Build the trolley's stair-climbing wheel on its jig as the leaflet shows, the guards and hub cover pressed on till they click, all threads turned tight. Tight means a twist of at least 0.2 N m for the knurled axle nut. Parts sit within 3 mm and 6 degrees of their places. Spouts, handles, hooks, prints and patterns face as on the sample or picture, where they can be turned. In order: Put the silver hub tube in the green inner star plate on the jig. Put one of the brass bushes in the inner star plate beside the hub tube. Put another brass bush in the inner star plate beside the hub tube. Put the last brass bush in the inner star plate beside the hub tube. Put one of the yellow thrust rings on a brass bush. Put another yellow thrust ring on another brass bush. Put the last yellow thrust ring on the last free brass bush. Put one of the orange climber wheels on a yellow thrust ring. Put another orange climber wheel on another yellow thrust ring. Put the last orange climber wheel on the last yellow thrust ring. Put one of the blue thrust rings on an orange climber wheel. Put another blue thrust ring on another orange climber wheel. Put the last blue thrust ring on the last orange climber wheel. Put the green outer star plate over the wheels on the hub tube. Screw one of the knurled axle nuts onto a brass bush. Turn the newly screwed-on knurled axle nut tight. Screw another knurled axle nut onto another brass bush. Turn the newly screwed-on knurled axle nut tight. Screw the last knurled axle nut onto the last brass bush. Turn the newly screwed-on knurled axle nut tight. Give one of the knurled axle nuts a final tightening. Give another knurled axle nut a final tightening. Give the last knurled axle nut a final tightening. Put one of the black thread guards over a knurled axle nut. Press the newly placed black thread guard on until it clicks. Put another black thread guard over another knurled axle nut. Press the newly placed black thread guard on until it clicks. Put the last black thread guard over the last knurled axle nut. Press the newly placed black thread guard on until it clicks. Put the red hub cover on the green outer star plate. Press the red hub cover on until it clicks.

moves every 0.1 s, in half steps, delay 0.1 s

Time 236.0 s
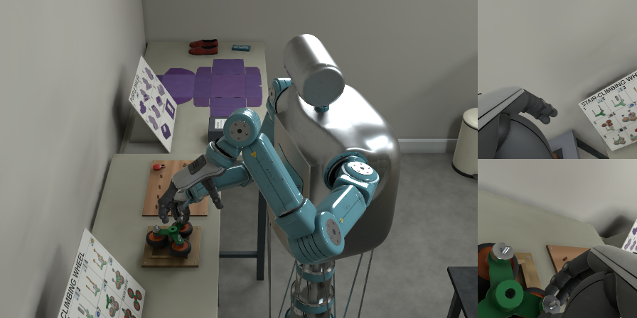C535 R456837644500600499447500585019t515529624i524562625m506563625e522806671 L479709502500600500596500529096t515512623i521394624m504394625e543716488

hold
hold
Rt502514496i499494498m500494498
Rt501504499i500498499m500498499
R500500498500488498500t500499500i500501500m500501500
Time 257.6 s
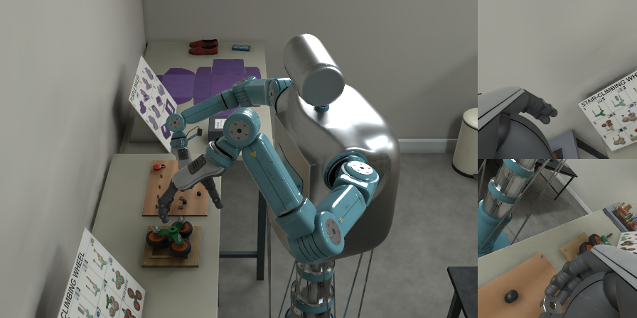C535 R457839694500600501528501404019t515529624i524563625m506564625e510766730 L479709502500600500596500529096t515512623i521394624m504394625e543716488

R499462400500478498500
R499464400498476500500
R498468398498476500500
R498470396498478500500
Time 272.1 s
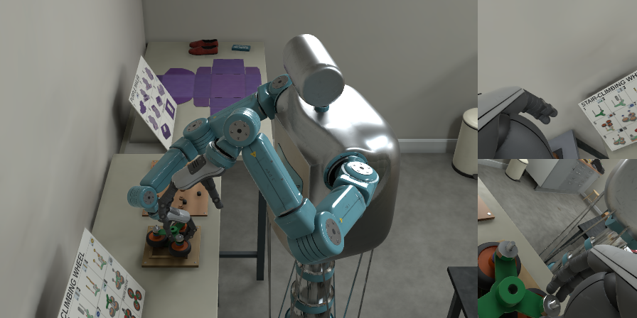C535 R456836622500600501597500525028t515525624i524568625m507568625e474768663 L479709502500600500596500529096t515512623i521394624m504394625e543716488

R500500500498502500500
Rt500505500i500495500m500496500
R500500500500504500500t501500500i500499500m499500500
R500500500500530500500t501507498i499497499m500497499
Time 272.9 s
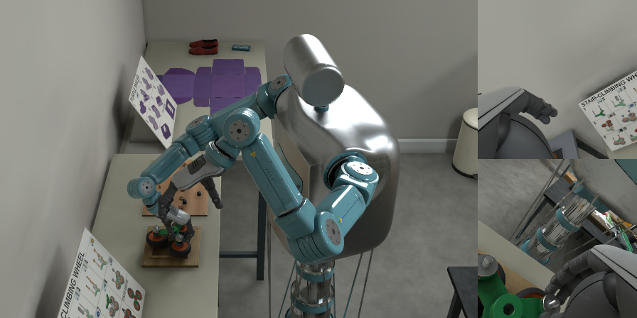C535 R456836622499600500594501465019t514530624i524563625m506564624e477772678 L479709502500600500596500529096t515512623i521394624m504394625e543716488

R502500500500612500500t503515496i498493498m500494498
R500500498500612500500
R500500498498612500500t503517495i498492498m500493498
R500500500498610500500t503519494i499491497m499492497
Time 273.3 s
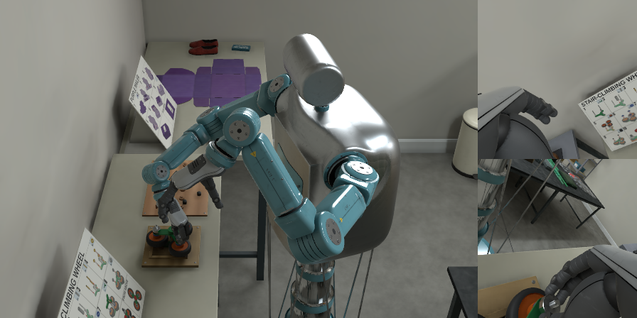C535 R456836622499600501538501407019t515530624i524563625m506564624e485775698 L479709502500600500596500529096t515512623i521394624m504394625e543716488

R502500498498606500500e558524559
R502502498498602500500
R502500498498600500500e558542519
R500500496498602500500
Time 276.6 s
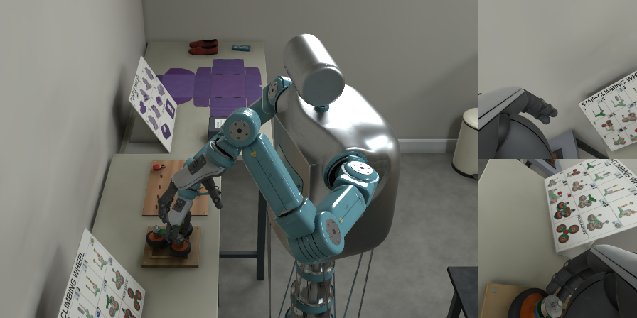C535 R457837621499600501459501409028t514525624i524567625m506568625e499783707 L479709502500600500596500529096t515512623i521394624m504394625e543716488

R496500500500398498500e426440485
R494498503500398498500
R498498500500392496500
R500498498500388496500
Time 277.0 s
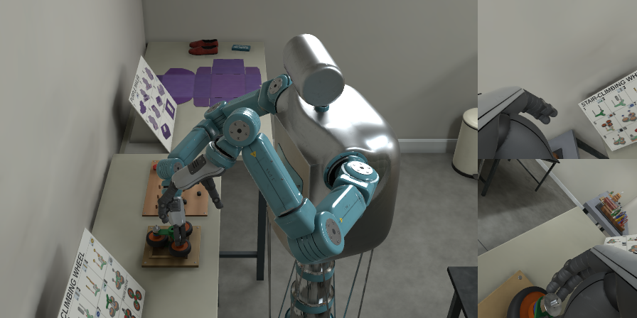C535 R456837622499600501533501406028t515525625i524568625m507568626e486775700 L479709502500600500596500529096t515512623i521394624m504394625e543716488

R500498496500388498500
R500498498500388500500
R500498498502388500500
R500498500502386500500
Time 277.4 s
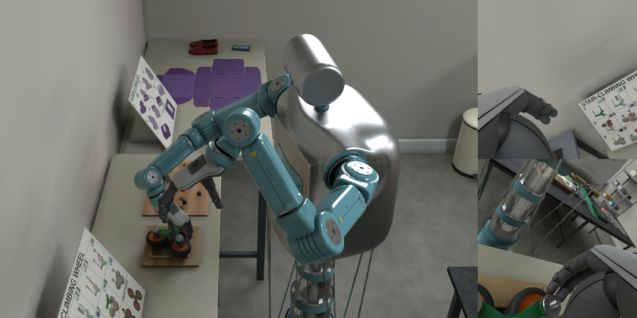C535 R456837622499600499587500451028t515525625i524568625m507568626e479774685 L479709502500600500596500529096t515512623i521394624m504394625e543716488

R500498500504386500500e476470400
R500498500504402500500
R498498500502442500500
hold
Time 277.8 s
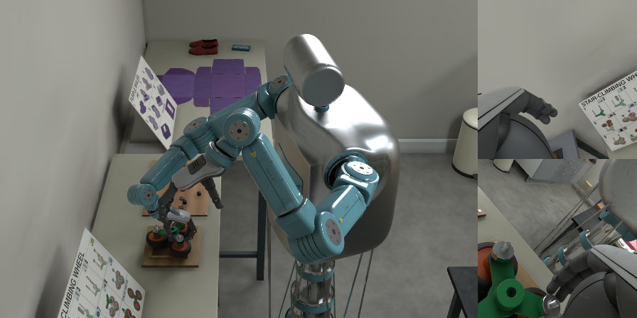C535 R456837621500600499597500525028t515525625i524568625m507568626e474768664 L479709502500600500596500529096t515512623i521394624m504394625e543716488

hold
hold
R500498498t500505500i500498501m500495500
Rt500506500i500497501m500494500
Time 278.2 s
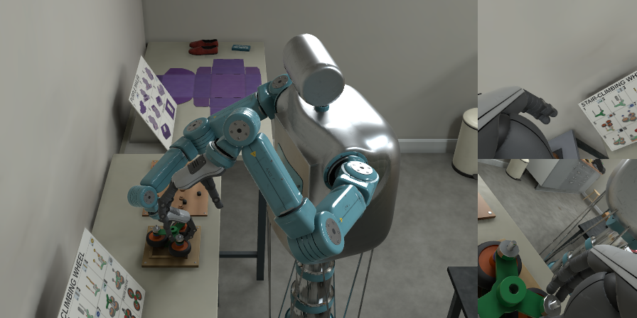C535 R456837622500600500597500526028t515525625i524568625m507568626e474768664 L479709502500600500596500529096t515512623i521394624m504394625e543716488

R500498498502500500500t500506500i500496501m500494500
R500500500502506500500t500501500i500494500m500499500
R500500500500532500500i500493499m500499499
R500500500500564500500t501509497i499495498m499494497
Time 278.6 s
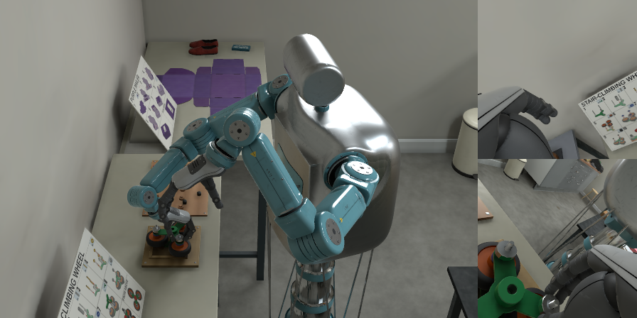C535 R456836621500600501598500521022t515527625i524564626m507565626e474768664 L479709502500600500596500529096t515512623i521394624m504394625e543716488

R500502500500590500500t501517495i499493497m499491496
R500502500498604502500t502517495
R500500500498610502500m500493498e526518606
R502500500498612500500t502516496i498493498
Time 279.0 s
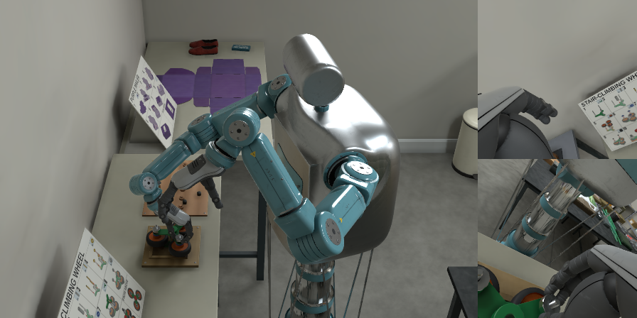C535 R456837621499600501585501447018t515529624i525563625m506563625e478773683 L479709502500600500596500529096t515512623i521394624m504394625e543716488

R502500500498612498500t502515496
R500500500500612500500t502517495
R500500500500610500500t503519495i499492498m500492497
R502500498498608500500t503521493i498490497m500490496e560526559
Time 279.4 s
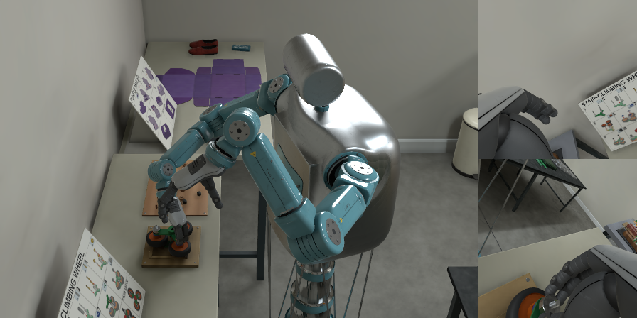C535 R456837622499600502519502402018t515530624i524563625m506563625e487775702 L479709502500600500596500529096t515512623i521394624m504394625e543716488

R502500496496606500500e579558533
R502502498498608500500e583570508
R502502498500610500500m499490496
R500500498500612500500
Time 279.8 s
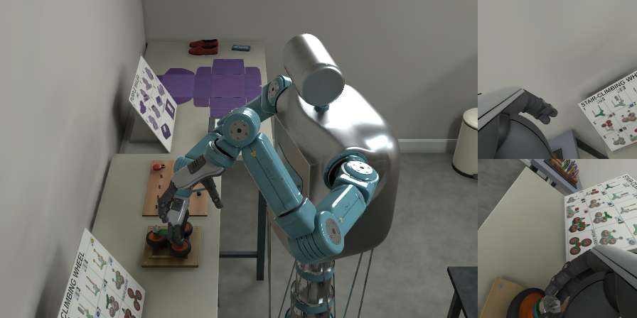C535 R456837622500600501444500417018t514530624i524563625m507563625e503787705 L479709502500600500596500529096t515512623i521394624m504394625e543716488

R500500498500612502500
R498500498500614502500
R498500498500614500500
R500500498502614500500
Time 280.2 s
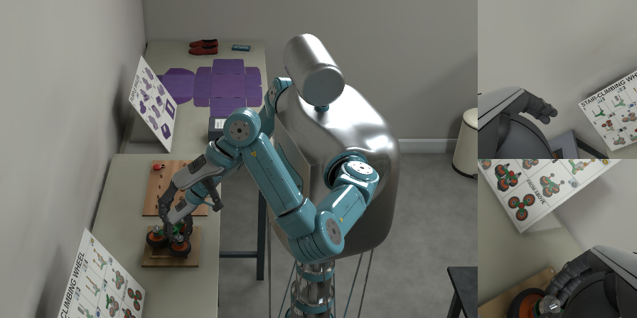C535 R456837621500600499401500484018t514530624i524563625m506563625e516801689 L479709502500600500596500529096t515512623i521394624m504394625e543716488

R500500500502614500500e520526376
R500500500502614500500
R498500498502614500500
R500500498502610500500e487486383
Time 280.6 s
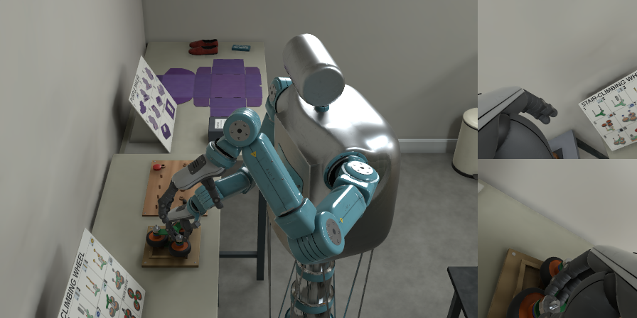C535 R456837622500600499422500562018t514529624i524562625m506562625e520805663 L479709502500600500596500529096t515512623i521394624m504394625e543716488

R500498498502576500500
R500498498502532500500
hold
hold
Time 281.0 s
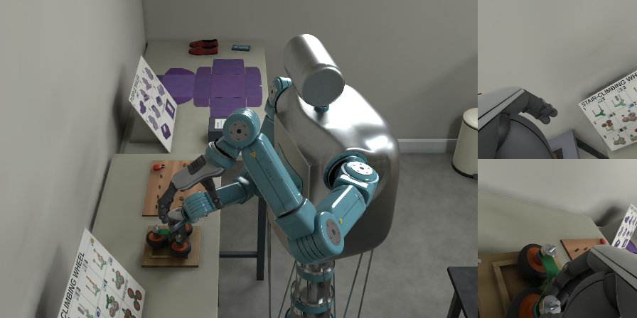C535 R456837622499600500447500585018t514529624i524562625m506563625e518803654 L479709502500600500596500529096t515512623i521394624m504394625e543716488

Rt504518495i499492498m500492497
R500500498502494498500t502508498i500497499m500497499
R500500500502464498500t500499500i500501500m500501500e492504543
R500500498500428498500
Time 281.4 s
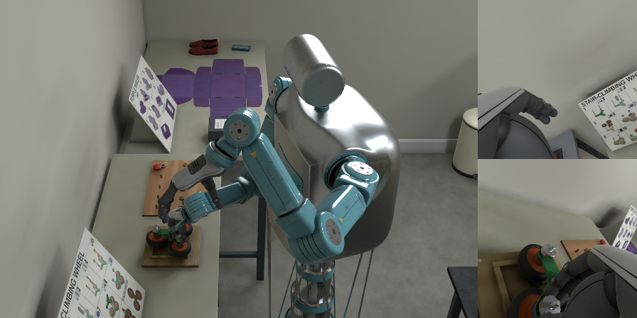C535 R456837622499600500439499579020t514528625i524563625m506563626e518803657 L479709502500600500596500529096t515512623i521394624m504394625e543716488

R500500498500404498500t499499500i499502500m500502500
R504502500502392498500t499499500i500503500m500502500
R504502500502386498500t499497500i500505500m500504500
R504502500502384498500t499497499
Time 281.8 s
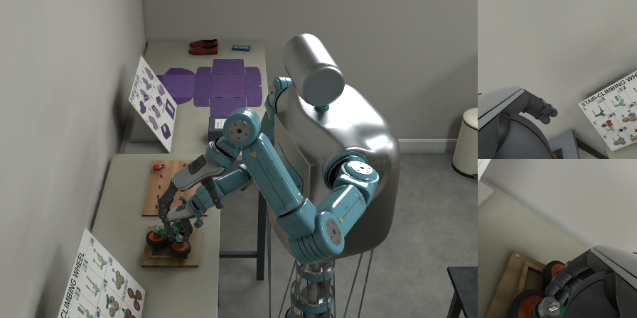C535 R456837622499600500402499517026t514525625i524566625m506566626e517803680 L479709502500600500596500529096t515512623i521394624m504394625e543716488

R502502500502384498500i500502500
R504502498502386498500t501500500i500501500
R502502498500386498500t501501500
R502502500500386498500t501502500
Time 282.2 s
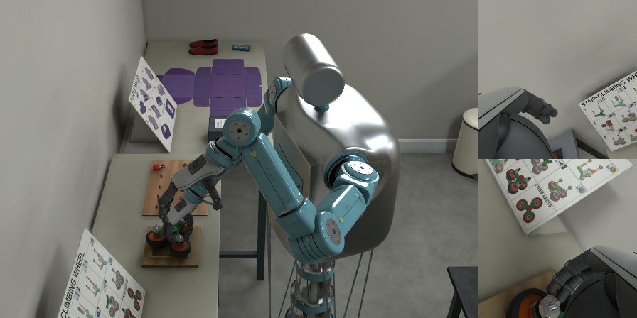C535 R456837621499600501421500439030t514523624i524568625m506568626e508793701 L479709502500600500596500529096t515512623i521394624m504394625e543716488

R502502502500388498500
R500502502500390498500e421426519
R498500502500394498500e415426496
R496500502500396498500
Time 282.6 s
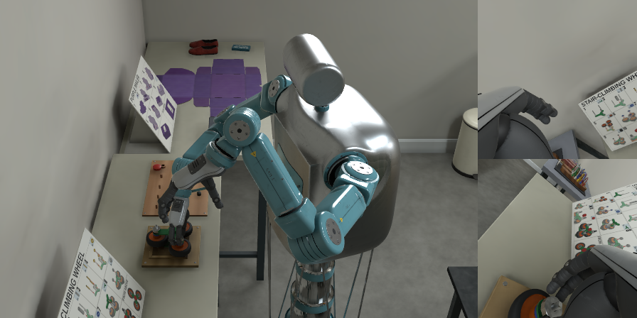C535 R457837621499600501488501401029t514525624i524568625m506568626e492777706 L479709502500600500596500529096t515512623i521394624m504394625e543716488

R496500502500394498500
R500498498500390498500
R500498498500388498500
R500498498502386498500e452480398
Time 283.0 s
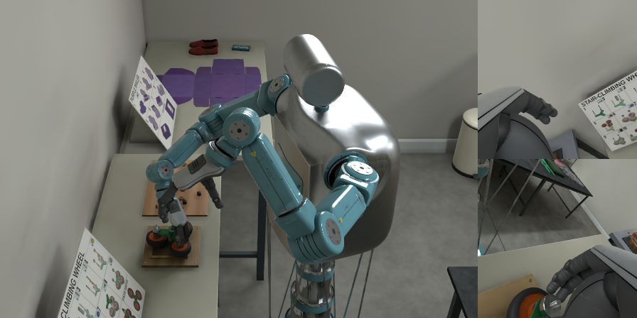C535 R456837622499600500554501416029t514525624i524568625m506568626e484775697 L479709502500600500596500529096t515512623i521394624m504394625e543716488

R500498498502386498500
R500498500502388500500e464470395
R500500500502388500500
R498500502502390500500
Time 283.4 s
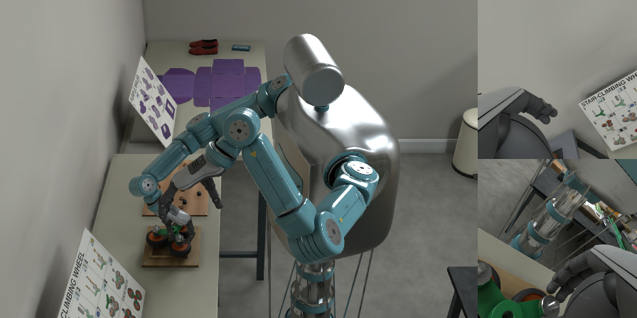C535 R457837621500600499600500493029t514525624i524568625m506568626e474769671 L479709502500600500596500529096t515512623i521394624m504394625e543716488

R498500500502420500500
R498498500502464502500
R498500502502492502500
R500500502
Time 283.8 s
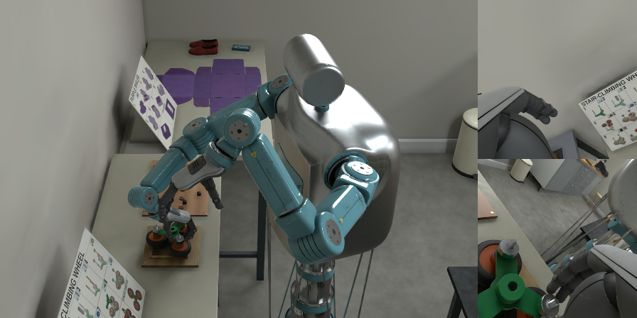C535 R456837621500600500596500529029t514525624i524568625m506568626e474767663 L479709502500600500596500529096t515512623i521394624m504394625e543716488

Ri500499500m500498500
Rt501505500i500495500m500494500
hold
R500502502i500495500m500494500
